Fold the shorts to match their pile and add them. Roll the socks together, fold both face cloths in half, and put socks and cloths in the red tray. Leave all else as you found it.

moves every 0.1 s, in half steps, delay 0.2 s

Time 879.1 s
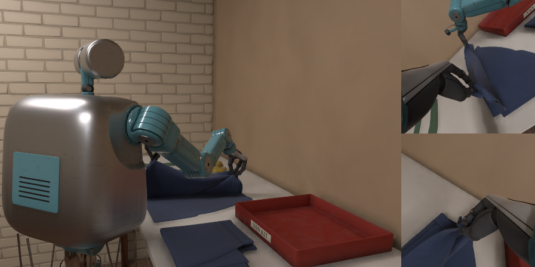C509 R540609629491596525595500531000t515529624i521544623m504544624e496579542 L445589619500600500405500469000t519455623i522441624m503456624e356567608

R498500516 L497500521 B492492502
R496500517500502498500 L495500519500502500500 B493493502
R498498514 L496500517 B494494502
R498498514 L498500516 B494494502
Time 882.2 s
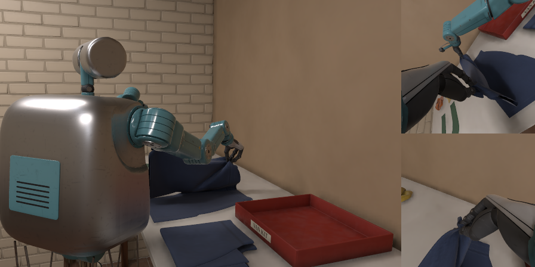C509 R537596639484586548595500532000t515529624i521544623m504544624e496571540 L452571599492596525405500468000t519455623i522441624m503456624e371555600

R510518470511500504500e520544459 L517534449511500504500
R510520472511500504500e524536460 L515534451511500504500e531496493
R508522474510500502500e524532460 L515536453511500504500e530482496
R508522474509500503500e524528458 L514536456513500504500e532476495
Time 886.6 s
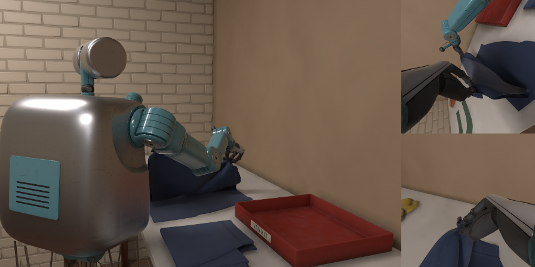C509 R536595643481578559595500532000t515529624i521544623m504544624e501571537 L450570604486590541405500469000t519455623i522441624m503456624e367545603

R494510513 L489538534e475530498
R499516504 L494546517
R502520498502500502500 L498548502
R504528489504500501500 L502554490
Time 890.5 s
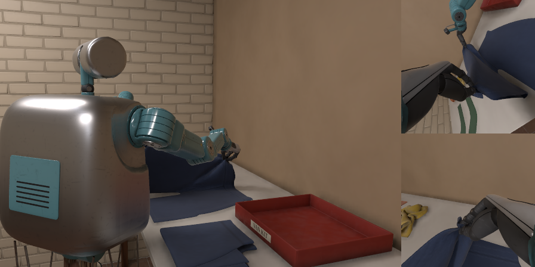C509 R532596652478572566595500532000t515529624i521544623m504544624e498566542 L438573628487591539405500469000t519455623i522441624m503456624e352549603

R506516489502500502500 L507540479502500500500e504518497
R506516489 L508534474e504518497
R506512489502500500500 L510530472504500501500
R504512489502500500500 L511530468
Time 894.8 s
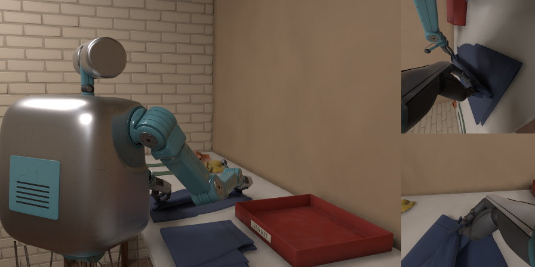C509 R543626625474558577595500532000t515529624i521544623m504544624e504594513 L458623574479573565405500468000t519455623i522441624m503456624e389582581

hold
hold
hold
hold
hold
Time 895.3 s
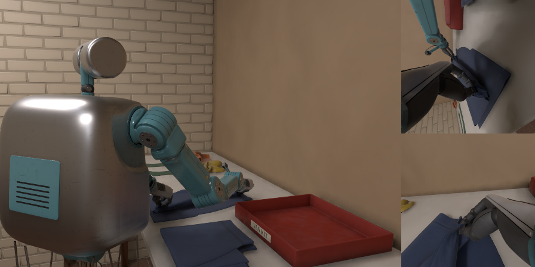C509 R543627624474557578595499532000t515529624i521544623m504544624e504595512 L459625571478572566405501468000t519455623i522441624m503456624e391583579

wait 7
R501498492 L503500491500500502500e500512488
R504498485500502502500 L508500483e505520479
R505498481 L511500478e509518476
R504496483 L510500482e507514479
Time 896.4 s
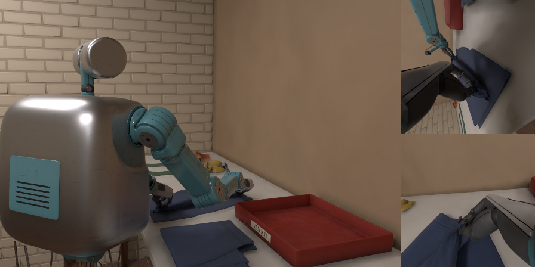C509 R544627623474557578595500531000t515529624i521544623m504544624e504595511 L459625569478572566405500468000t519455623i522441624m503456624e391585577

R502498490 L506502489
L501500496
R500500500
hold
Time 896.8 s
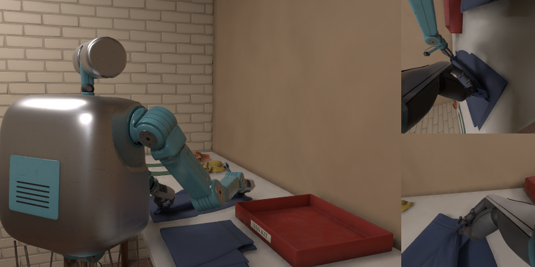C509 R544626620474557578595500531000t515529624i521544623m504544624e505596508 L461625567478572566405500468000t519455623i522441624m503456624e392587574

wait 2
Rt503531489 Lm502506496
R500500500498500500500t502521493i499495497m501502499 L502500498t499488494i498509497m501498499e497512492
R500498498t501502499i501517503m500517502 Lt497510500i498494500m500481502e494516489
R502498498t500488500i501531503m500528503 Lt497526502i499484501m500469503e494514489
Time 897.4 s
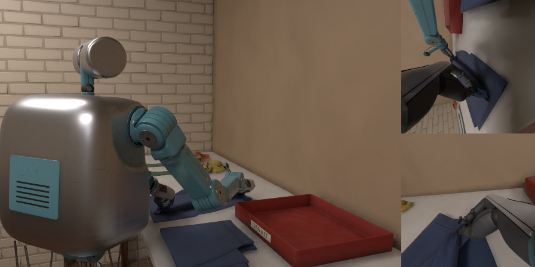C509 R544627620474558578595500531000t515530624i521545624m504545624e505596508 L461625567478572566405500468000t519455623i522440624m503455624e392588573

R502498498t501483501i499528501m500528501 L500498498t496530503i500483501m500471502e494512489
Rm500518499 L502498498m501484500e494512489
R500500498t500494500i499507499 Lt499509500i500495500m501494499e494512489
R502500498 L502500498t500502500i500499500
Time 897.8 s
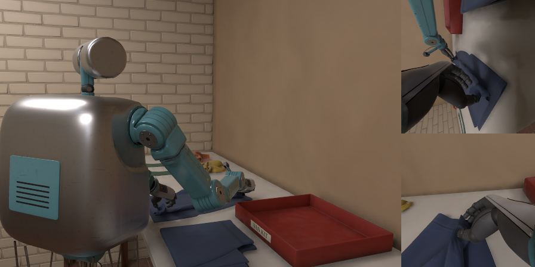C509 R544626620474558578595500531042t515518625i521574626m504575626e505596508 L461625566478572566405500468042t515482625i521424626m503425626e391590571

R502500498500498500500 L500498498e495510491
R500498498 L500498498e494514489
R500498498 L500500498e494514489
L502500498e494510489
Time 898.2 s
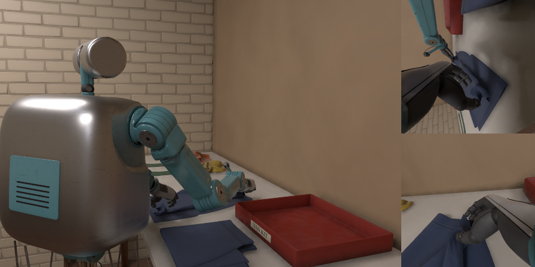C509 R545626619474558577595500532046t515516624i521577626m504577625e506596507 L461625566478572566405500468046t515484625i521423625m504423625e390593569

Le497506492
L500498500502502500500
R500500500
L500500500500500500500
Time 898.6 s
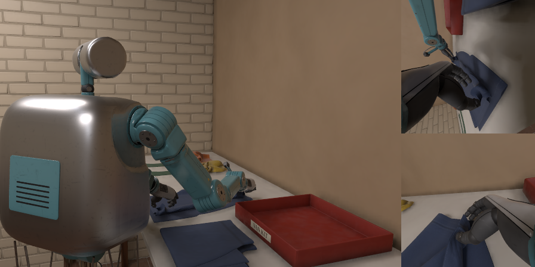C509 R545626619474558577595500532046t515516624i521577626m504577625e506596507 L461624566478572566405500469046t515484625i521423625m504423625e389594567

R500496498498500498500t500498500i500503500m500502500 L500496500498498500500t500502500i500498500m500498500
R497474492487498496500t500492500i500509500m500508500 L504474501487496496500t500507500i500493500m500492500
R492450485476496491500t500487500i500514500m500513500 L510452502476496491500t500513500i500487500m500487500
R488448486470496488500t500483500i500516500m500517500 L513452506472494490500t500516500i500484500m500484500e505482518
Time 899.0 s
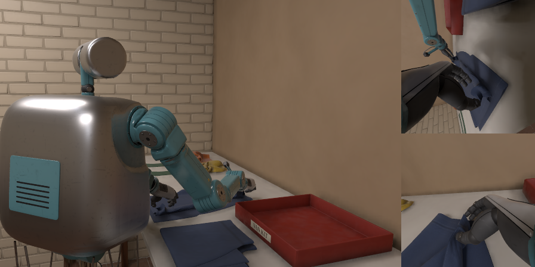C509 R544624618474561575595500532051t515514624i521580626m504580625e506596507 L462622566478574563405500468050t515486625i521421626m504420625e389594567

R484466490470496488500t501485501i500517500m500518501 L514466510472494490500t500517500i500483500m500483500e506476525
R484480498470494488500t500484498i500515498m500516500 L514482514474492490500t501517498i500487499m500483500e500478528
R482492503470492486500t500489498 L515494516476492489500e496482525
R481496507472492486500 L513498520478492489500i500494499e489490518
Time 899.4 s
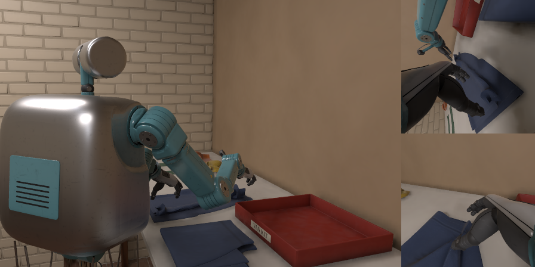C509 R541617616478578559593500536093t515494625i521602625m504601626e509593509 L465615567482587546407500463092t515506625i521400626m504400626e390590572

R477500509472492486500 L512500527478492489500e484500513
R476500514470492486500 L511502533478492489500
R474500518470492486500 L510504537478494489500
R471502523472492486500 L508506541478494489500
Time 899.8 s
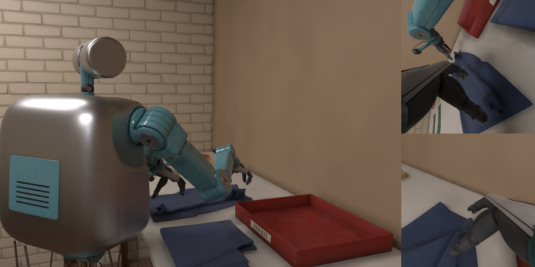C509 R537617617485592537591498542096t515488623i521601626m504606625e509588517 L468615572488595528410501457096t516512623i521394624m504394626e387589575

R470504527472494486500 L509506547478492489500
R469506533472494488500 L508508553478492489500
R467508537472492488500 L508512555478492489500
R464510544472492486500 L507516560478492489500
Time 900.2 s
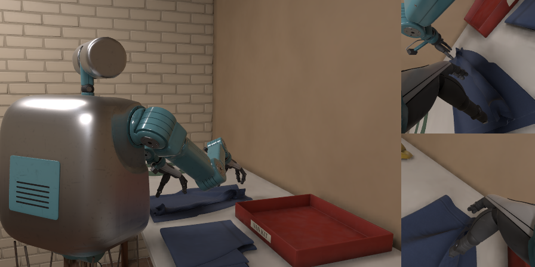C509 R530618623493598516588499547096t515488623i521601626m504606625e504581529 L470617582494599511412500452096t516512623i521394624m504394626e383590577

R464510544472492486500 L507518560480494489500
R478506526482496490500 L504512538489496492500
R493502507 L500504514
L502500500500500500500
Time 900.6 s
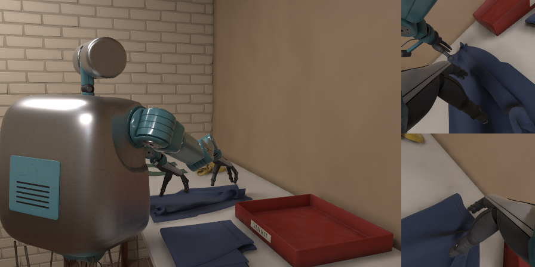C509 R525620629500600500586500551096t515488623i521601626m504606625e494567543 L471620592500600500414500449096t516512623i521394624m504394626e380589578

L502498498
R500502500
hold
hold
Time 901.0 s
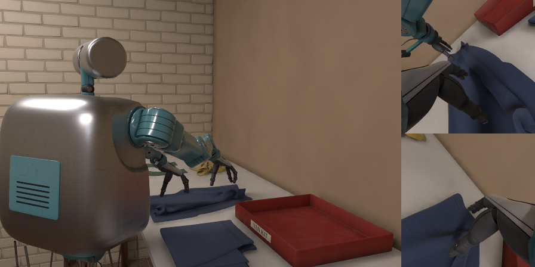C509 R525620629500600500586500550096t515488623i521601626m504606625e494567543 L471620591500600500414500449096t516512623i521394624m504394626e380589578

hold
hold
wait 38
R500520500 L500520500
R500538498 L500538500
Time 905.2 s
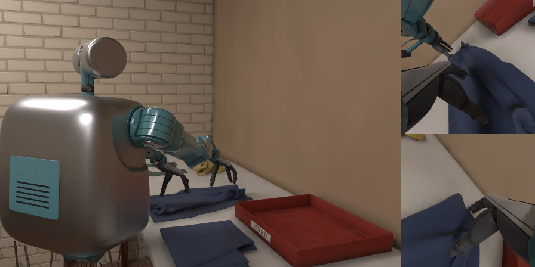C509 R525620629500600500586500550096t515488623i521601626m504606625e494567543 L471620591500600500414500449096t516512623i521394624m504394626e380589578

R500544498 L500542500
R502538498 L500536498
R501530496 L499530496
R501522494 L501522496
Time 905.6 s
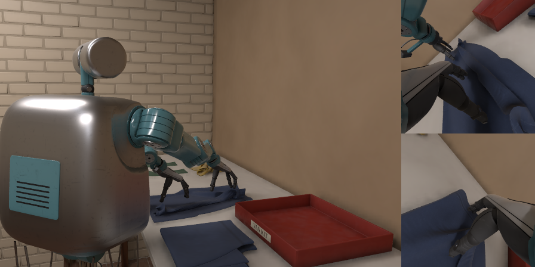C509 R525628628500600500586500550096t515488623i521601626m504606625e491567544 L471628591500600500414499449096t516512623i521394624m504394626e379592576

R503516491 L503514493
R506510487 L504508489
R509504478 L507504481e504500497
R509502468 L510502470500502500500
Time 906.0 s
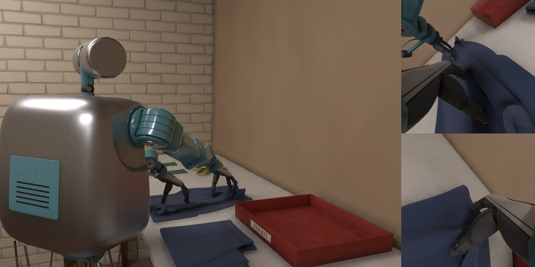C509 R526632627500600500586500550096t515488623i521601626m504606625e492570542 L472631590500600500414500449096t516512623i521394624m504394626e379593575

R511502464 L511502466
R511502464 L511502466
R511500466 L511500468
R511500466e529522465 L509500468
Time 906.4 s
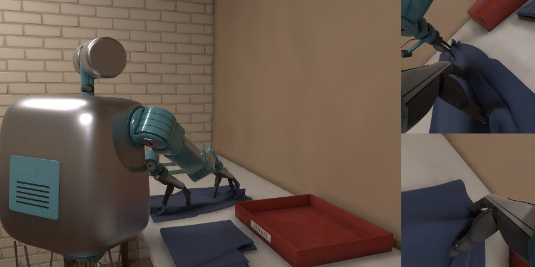C509 R528632620500600500586499550096t515488623i521601626m504606625e498580534 L474632583500600500414500450096t516512623i521394624m504394626e381594573

R513500466 L509500468
R513502464 L511500468
R511500464 L511500468
R511500466 L511500466
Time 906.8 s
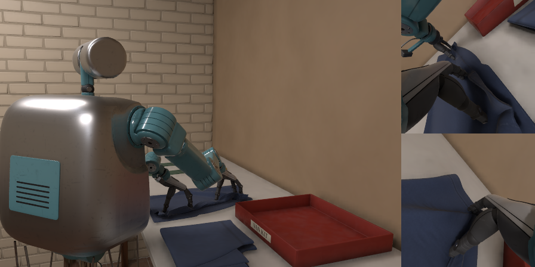C509 R530632612500600500586500550096t515488623i521601626m504606625e504584526 L476632576500600500414500450096t516512623i521394624m504394626e383595570

R513500466 L511498468e512496498
R513500466 L509500468e511488508
R511500466 L510500470e512484512
R509502468 L510500470e514484510
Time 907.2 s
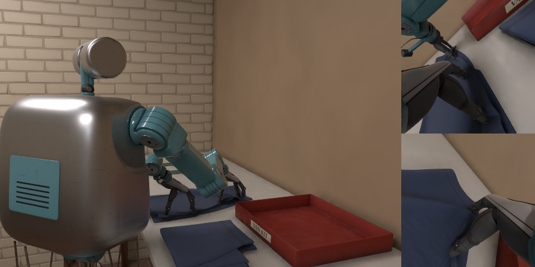C509 R533632604500600500586500550096t515488623i521601626m504606625e508588518 L479632569500600500414500450096t516512623i521394624m504394626e386594569

R510502470 L510500472e515486508
R510500472 L510500472e514490502
R508500474 L508500474e514492500
R509498476 L508498474e514492500
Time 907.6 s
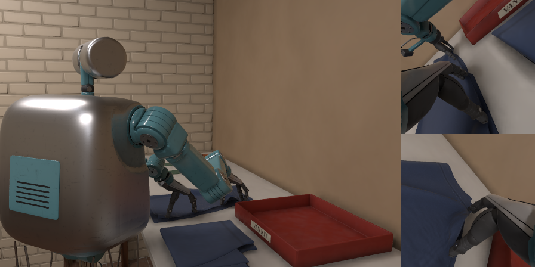C509 R535632597500600500586500550096t515488623i521601626m504606625e511590512 L481632563500600500414500450096t516512623i521394624m504394626e389592571

R507496481 L507496479e514490502
R506492483 L507492481e513486504
R504484485 L505484481e516480512
R504476487 L505474481e519472517
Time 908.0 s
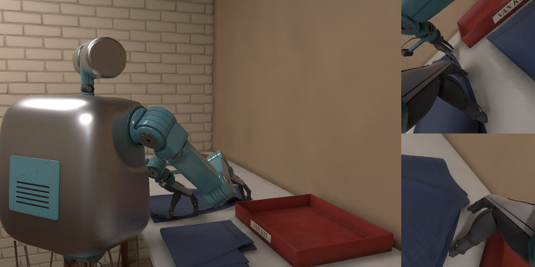C509 R536631594500600500586500550096t515488623i521601626m504606625e513591508 L482631559500600500414500450096t516512623i521394624m504394626e392589571

R504468489 L506468485e519468519
R503466491 L506466487e519466519
R503478493 L503478491500500500500e512478512
R502492498
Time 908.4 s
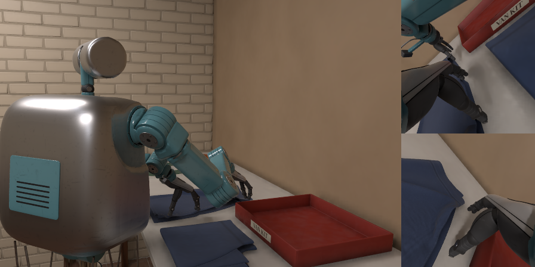C509 R537625591500600500586500550096t515488623i521601626m504606625e515590506 L483625555500600500414500450096t516512623i521394624m504394626e396583575

hold
hold
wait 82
R481466495500492500500t500510502i500498500m500495500 L489466510500494500500t500496501i500509501m500504499e501476520
R462432488498486500500t500515502i500493500m500490500 L477432522500488500500t500491501i500515501m500510499e500454538
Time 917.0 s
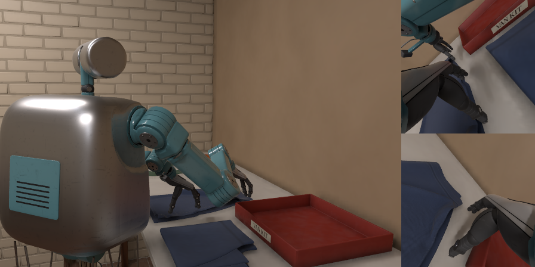C509 R537624591500600500586500550096t515488623i521601626m504606625e515589506 L484624555500600500414500450096t516512623i521394624m504394626e396582575

R453420485498484500500t500515501i500492499m500488500 L468422527500484500500t499488501i500514501m500512500e497440547
R451430485500486502500t500505500m500488500 L466432527500484500500t499488500i500506500m500512500e493434548
R451442485500486502500t500503500i500500499m500495500 L464444530500484500500t500495500i500503500m500506500e486440544
R449454483498484500500i501500500m500499500 L458456533500484502500t500498500i500501500m500501500e479462534
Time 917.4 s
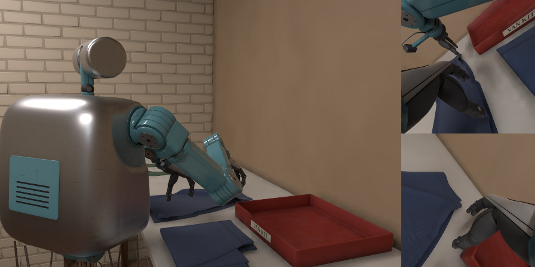C509 R527608588500600500580500560075t515502625i521592625m504592625e518587505 L477608560501600500420501440075t515498624i521409625m504408625e396571584

R447464482498482500500t500507500i500496500m500500501 L454464533500484502500t500495500i500505500m500502500e472482526
R445470482498482500500t500501500i500497500m500498500 L450468534500484500500t500498500i500501500e467490523
R445472482500484500500t500503500i500497500 L447472536500482500500t500495500i500503500e463492522
R445472482500482500500t500498500i500499500 L445474539500482502500t500501500i500498500e459490522
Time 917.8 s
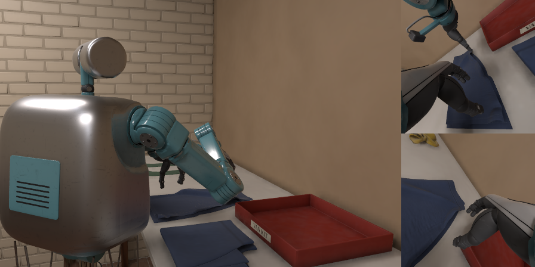C509 R516600584500600500572500570069t515506625i521590625m504590625e518587506 L467600568501600500428501431069t515495624i521412625m504410625e390565591

R444476480498482502500 L441476539500482502500t500501500e455482525
R442478480498482502500 L435476540500482500500e446466532
R440478481500484500500 L429478541500482500500e440470529
R440480481500484500500i500501500 L428480543500484502500e435482522
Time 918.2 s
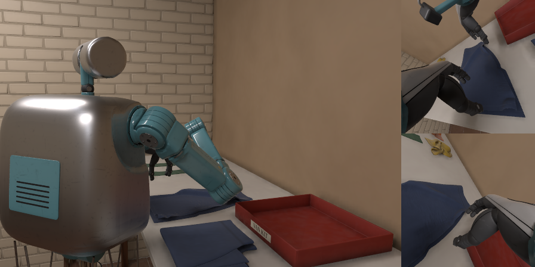C509 R503595580500600500562500579070t515505625i521589625m504590625e517587507 L453595576501600500438501422070t515496624i521411625m504410625e379561597

R438482479500482500500e506488513 L424482544500484502500e430490517
R438486479498482500500e524468513 L420486544500482500500e421492514
R438488479498482500500e528460514 L416488547500482500500e412492509
R436490477500482502500e523460517 L412492549500482502500e405490502
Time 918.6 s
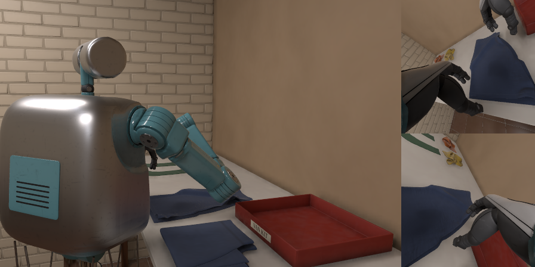C509 R492592576500600500553500585070t515505625i521589625m504590625e518585509 L439591584501600500447501415070t515496624i521411625m504410625e364558601

R434494476500484502500e517464520 L406494550500482502500e398490495
R440496477498484500500e509468523 L412496547500484502500e399488489
R461498486e503482518 L444498531500490502500
L479500511
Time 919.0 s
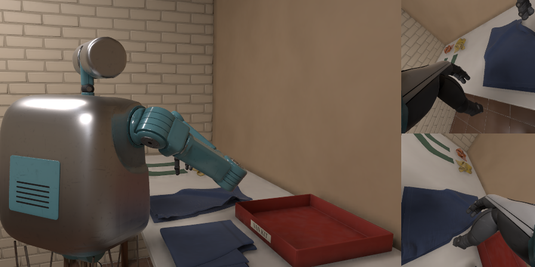C509 R477590570501600499541500591070t515505625i521590625m504590625e522577513 L418590596500600501459501409070t515496624i521411625m504410625e342556600

R500500500500500502500
L502500500500500500500
hold
hold
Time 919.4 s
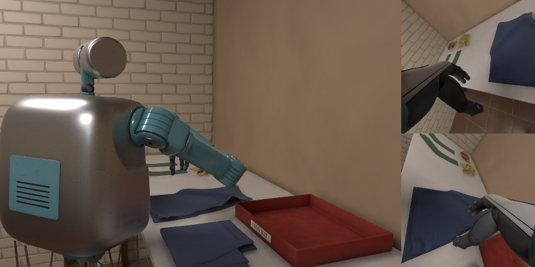C509 R476590570500600499540500591070t515505625i521590625m504590625e522576514 L417590596500600501460501409070t515496624i521411625m504410625e339555599

hold
B500502497
B501508490
B503516479
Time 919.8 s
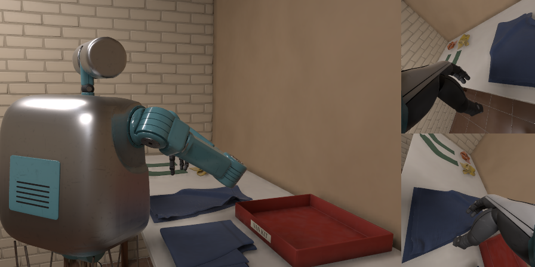C509 R477590570500600499541501591070t515505625i521590625m504590625e521576514 L417590596500600501459501409070t515496624i521411625m504410625e339555600

B505525468
B507533458
B509539449
B510545441
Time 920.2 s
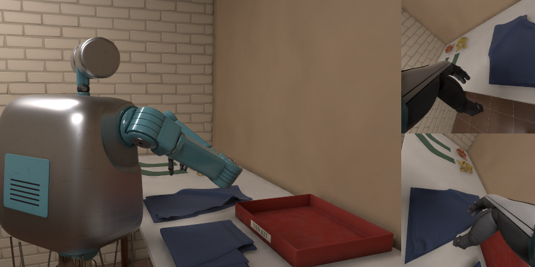C509 R475590569500600500551500586070t515505625i521590625m504590625e515577509 L419590602500600501449501414070t515496624i521411625m504410625e342555612

B511550435
B513554430
B514556426
B514557424
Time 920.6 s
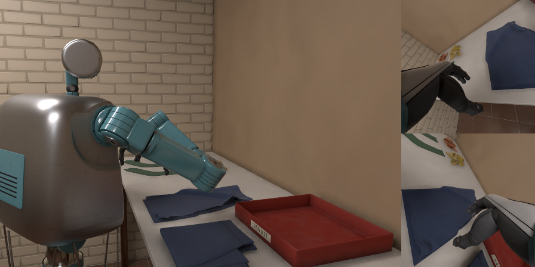C509 R472590568500600500565500576070t515505625i521590625m504590625e499577502 L423590610500600501435501424070t515496624i521411625m504410625e350555636

B514558424
B514557426
B513554429
B512550433
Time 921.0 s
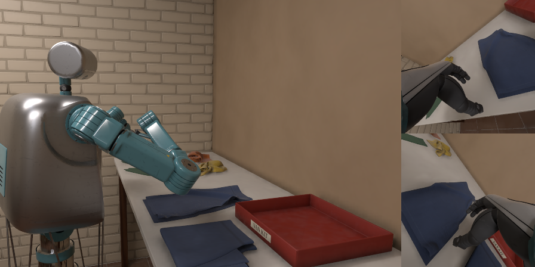C509 R468590568500600500583500556070t515505625i521590625m504590625e479577497 L432590622500600500417501444070t515496624i521411625m504410625e366555663

B511546439
B509541447
B507534456
B505527465
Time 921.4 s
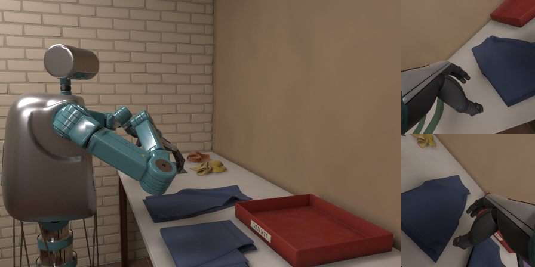C509 R466590568500600500591501541070t515505625i521590625m504590625e462577497 L439590627500600500409500459070t515496624i521411625m504410625e383555681

B504519475
B502510486
hold
hold
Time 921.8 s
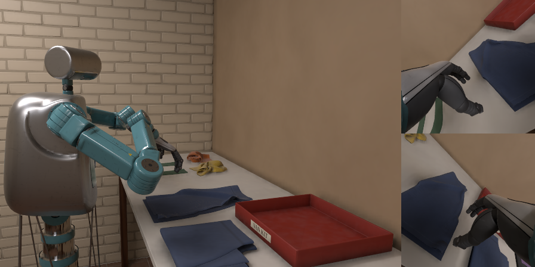C509 R465590569500600500594501534070t515505625i521590625m504590625e455577497 L443590630500600500406501466070t515496624i521411625m504410625e391555688

hold
hold
hold
hold
